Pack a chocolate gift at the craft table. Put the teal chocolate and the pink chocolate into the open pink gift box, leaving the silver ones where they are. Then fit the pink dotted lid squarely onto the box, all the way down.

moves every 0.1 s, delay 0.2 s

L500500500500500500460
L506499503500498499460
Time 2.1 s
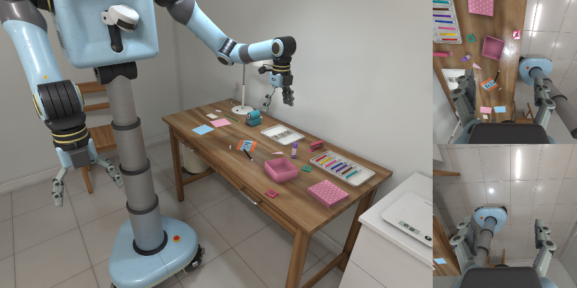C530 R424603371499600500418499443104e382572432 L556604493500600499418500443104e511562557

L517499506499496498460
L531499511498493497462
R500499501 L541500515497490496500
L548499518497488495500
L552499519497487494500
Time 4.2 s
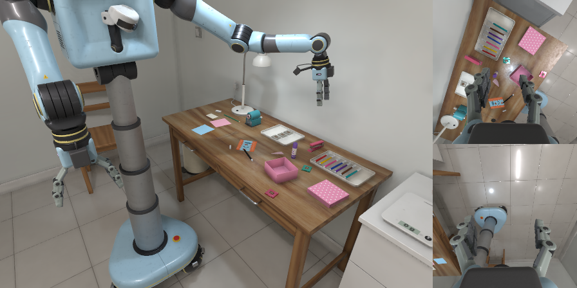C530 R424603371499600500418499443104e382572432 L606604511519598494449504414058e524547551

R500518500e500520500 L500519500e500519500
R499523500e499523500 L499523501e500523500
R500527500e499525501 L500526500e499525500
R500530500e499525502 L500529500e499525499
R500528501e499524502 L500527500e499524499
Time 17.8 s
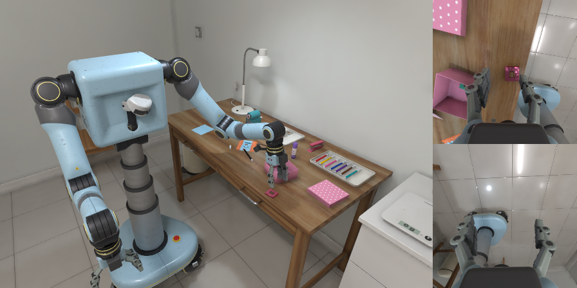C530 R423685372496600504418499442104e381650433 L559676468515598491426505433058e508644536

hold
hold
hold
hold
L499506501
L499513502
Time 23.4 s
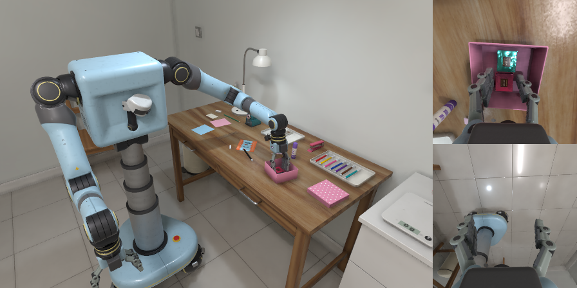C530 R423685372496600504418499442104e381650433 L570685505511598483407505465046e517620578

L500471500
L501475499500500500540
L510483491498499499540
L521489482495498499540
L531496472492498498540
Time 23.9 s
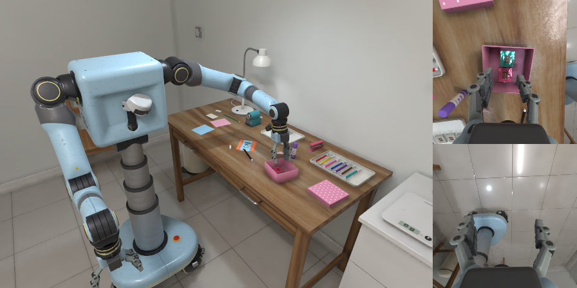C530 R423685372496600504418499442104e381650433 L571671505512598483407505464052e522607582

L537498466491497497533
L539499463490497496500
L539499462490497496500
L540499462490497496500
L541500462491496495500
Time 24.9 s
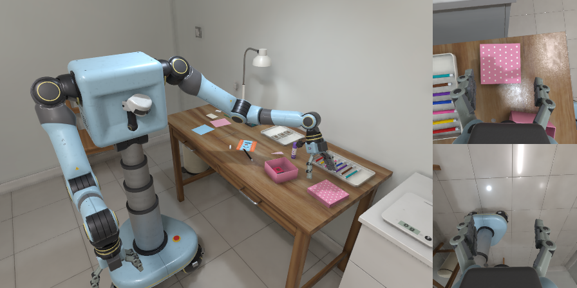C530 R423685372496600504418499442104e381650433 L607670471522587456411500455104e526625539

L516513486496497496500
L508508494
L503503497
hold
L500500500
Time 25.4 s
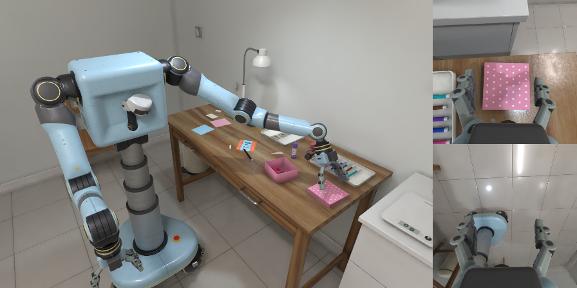C530 R423685372496600504418499442104e381650433 L615676463527583451412500452104e528618523

hold
L499503500
L498509499
L497513498500501500500
L498513498
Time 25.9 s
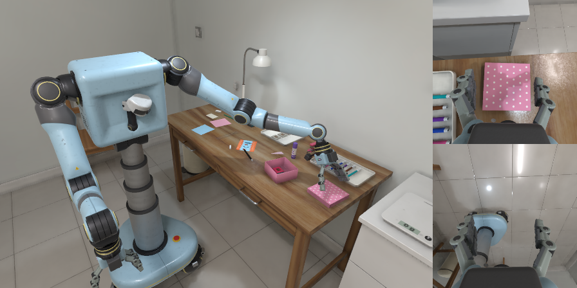C530 R423685372496600504418499442104e381650433 L616677463527583451412501452104e528619523

L499510499
L499508500
L499506500500500499500
L497503499
L497501498501500498500
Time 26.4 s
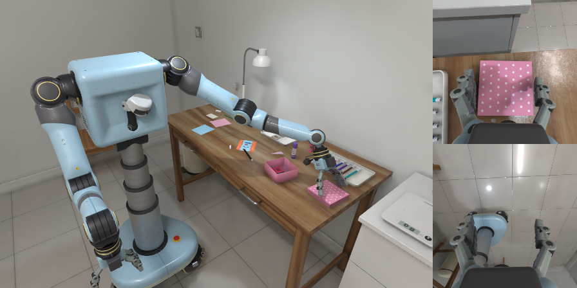C530 R423685372496600504418499442104e381650433 L615683462527583451412501453104e528618521

L498500499501500498500
L499501499502500497500
L499502500502500497500
L499501500501500497500
hold
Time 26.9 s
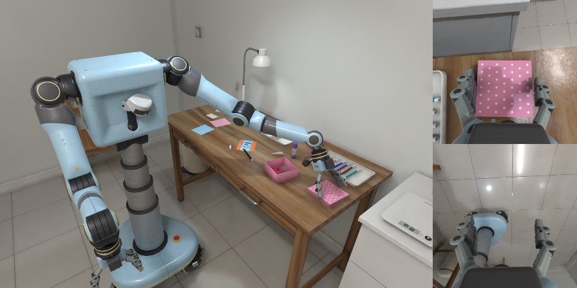C530 R423685372496600504418499442104e381650433 L614684461530583452412505453104e526621522

hold
hold
L500499500500500500493
hold
hold
hold
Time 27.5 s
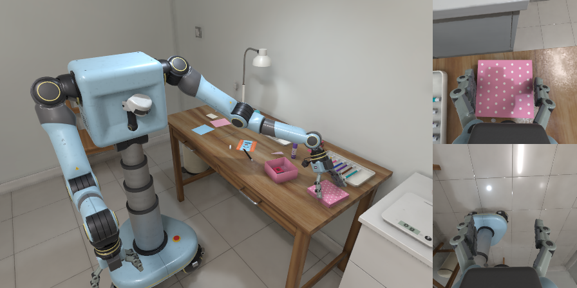C530 R423685372496600504418499442104e381650433 L614684461532582453412507453104e525623523

hold
hold
L498490501
L496481502500499500500
L494472505500493500500
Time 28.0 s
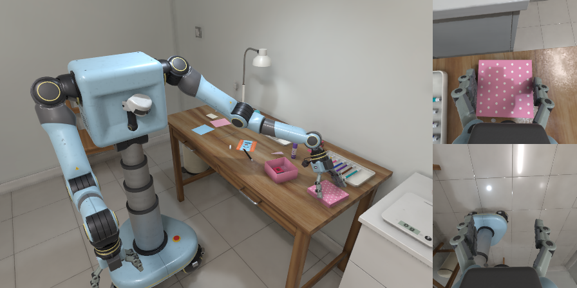C530 R423685372496600504418499442104e381650433 L614684461532582453412507453101e525623523

L492471508500486500500
L488473511500481500500
L484477514500479500500
L479484517500479501500
L477490520500479501500
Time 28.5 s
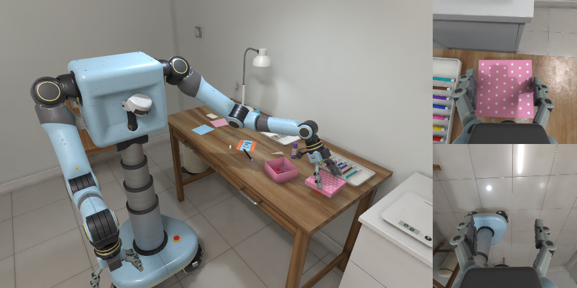C530 R423685372496600504418499442104e381650433 L610671465541582460424507436101e522629533

L476496522500480501500
L475499523500480500500
L475500523500479500500
L475500523500479500500
L475500523500479501500
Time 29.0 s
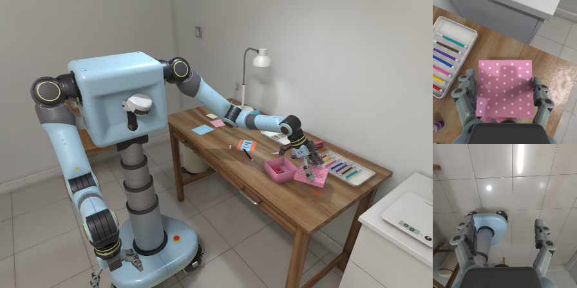C530 R423685372496600504418499442104e381650433 L598667476553582477451507413101e517635546

L475501523501479501500
L474501523501478501500
L474501523501478500500
L474501523500479500500
L474501523500479500500
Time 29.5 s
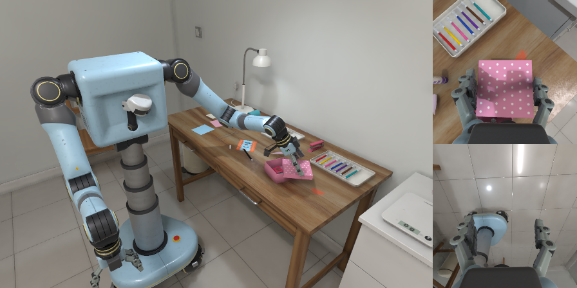C530 R423685372496600504418499442104e381650433 L586667487557582497486506401101e512638554

L474502523501479501500
L475502522501479501500
L477503520501481500500
L481502517500484500500
L489502511500490500500
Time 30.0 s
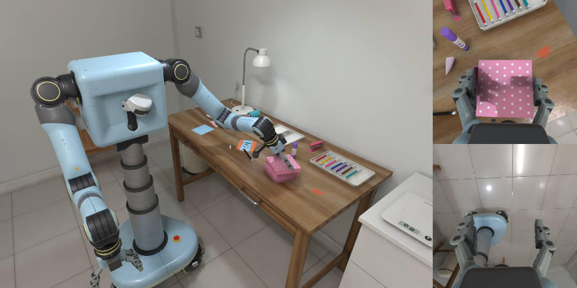C530 R423685372496600504418499442104e381650433 L573668498555582517521506402101e508642557

hold
L499500501501499501500
hold
hold
L500500500
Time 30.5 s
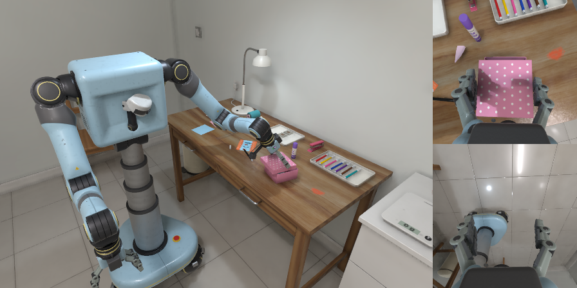C530 R423685372496600504418499442104e381650433 L570669502553582523532506405101e506643557

L501500500
L504500500502500499500
L506499501503500498500
L506499501503500498500
L506499501503500498500
L506499501503500498500
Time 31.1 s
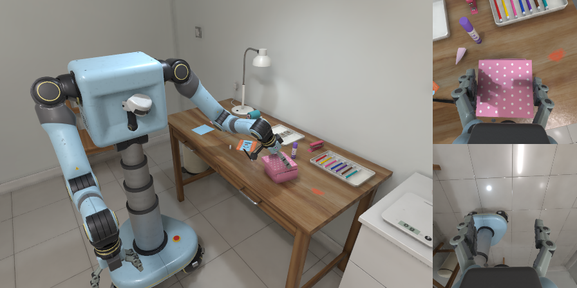C530 R423685372496600504418499442104e381650433 L571668502553581526532509406101e505644555

L506499500504500498500
L504501501
L502503501
L500504501
L500504501
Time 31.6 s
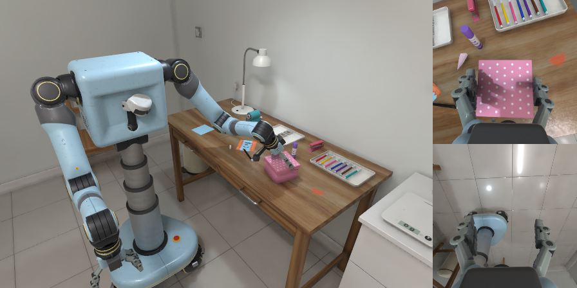C530 R423685372496600504418499442104e381650433 L574669502555578530532513406101e505645552

L501503503
L501501505499500500500
L501502505497500501500
L501504503495500502500
L500505502495500503500
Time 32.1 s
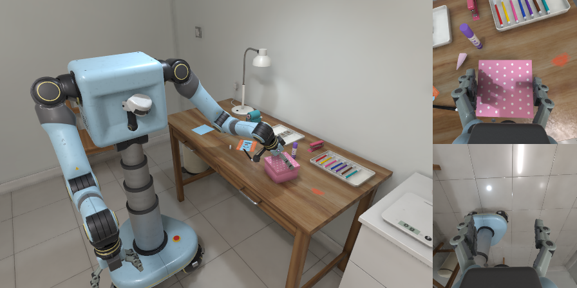C530 R423685372496600504418499442104e381650433 L574670503555578529532512406101e504645553

L500505501495500503500
L499505500
L500506500
L499506500
L500506500
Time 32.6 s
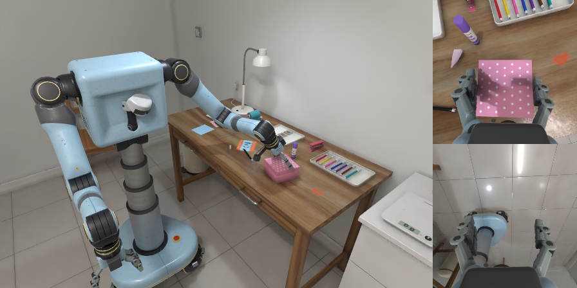C530 R423685372496600504418499442104e381650433 L575673504552582523532506406101e507642559

L500505500
L500505500
L499505500
L500499500
hold
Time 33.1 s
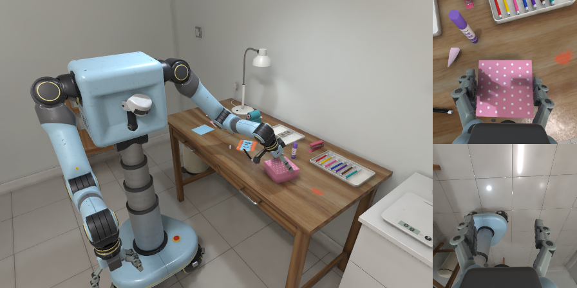C530 R423685372496600504418499442104e381650433 L575676504553582523532506406101e505643558

L500499500
hold
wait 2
L499499500500500500504
hold
L500500500500500500510
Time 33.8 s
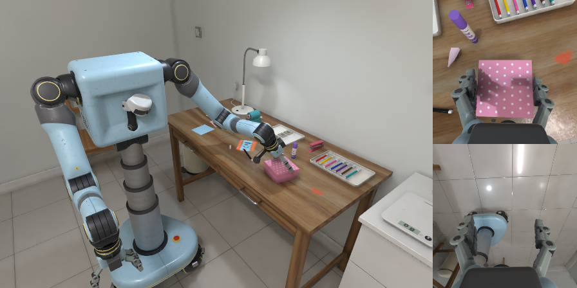C530 R423685372496600504418499442104e381650433 L575676504552582523532506406101e506643558

L500500500
hold
hold
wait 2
L500492500
L499483501500500499500
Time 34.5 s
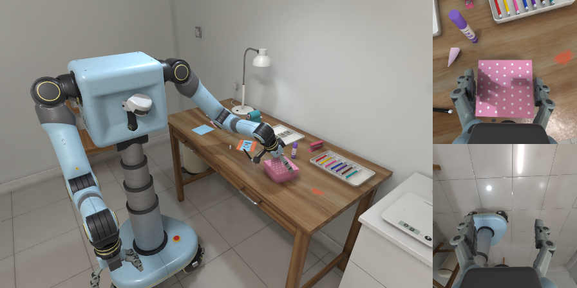C530 R423685372496600504418499442104e381650433 L574676504552582523532506406104e505643558

L497471502502501495500
L494464503504501490500
L489461504505501487500
L485463505505500486500
L486471505504500488500
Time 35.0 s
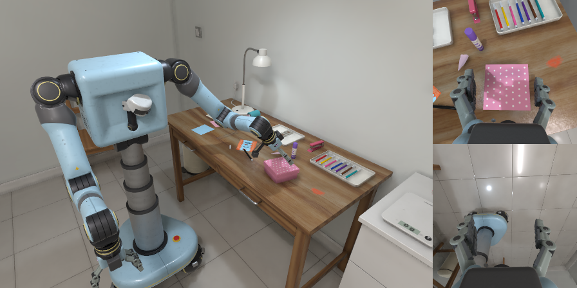C530 R423685372496600504418499442104e381650433 L573666504558578524532506405104e507641559

L490479504503500492500
L495488503502500496500
hold
hold
hold
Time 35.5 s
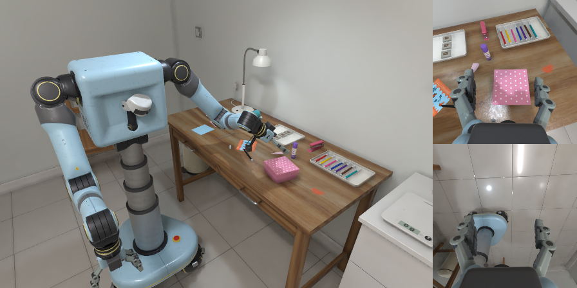C530 R423685372496600504418499442104e381650433 L568652506570566528532506405104e504643560

hold
hold
hold
hold
hold
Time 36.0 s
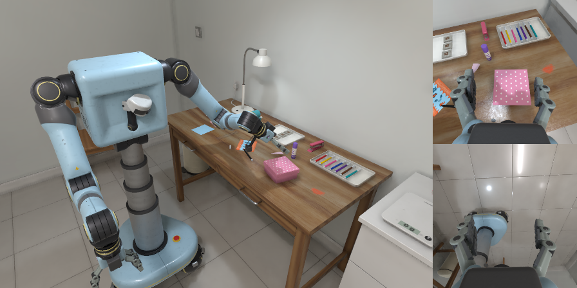C530 R423685372496600504418499442104e381650433 L568652506570566528532507406104e504644560

hold
hold
hold
hold
hold
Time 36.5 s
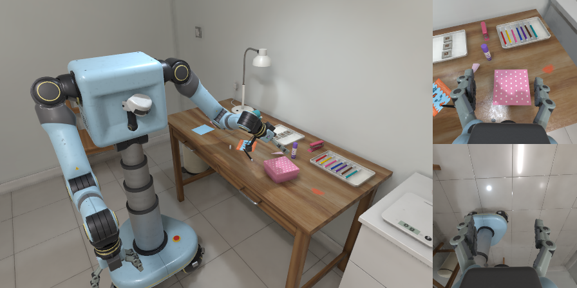C530 R423685372496600504418499442104e381650433 L568652506570566528532507406104e504644560

done
